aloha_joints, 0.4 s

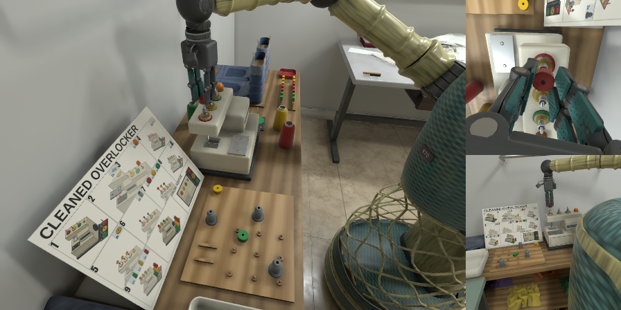R joints 122 21 65 72 -58 -89 -23, 868 -71 272, 0 0 -100, 92 -39 -1, 27. Torso joints 470. Base. Camera 750 582 617, 4 -75 -66, -100 -5 0
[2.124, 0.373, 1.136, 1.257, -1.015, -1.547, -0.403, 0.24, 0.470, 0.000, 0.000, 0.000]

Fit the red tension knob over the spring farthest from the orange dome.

[2.124, 0.374, 1.133, 1.261, -1.017, -1.542, -0.400, 0.20, 0.470, 0.000, 0.000, 0.000]
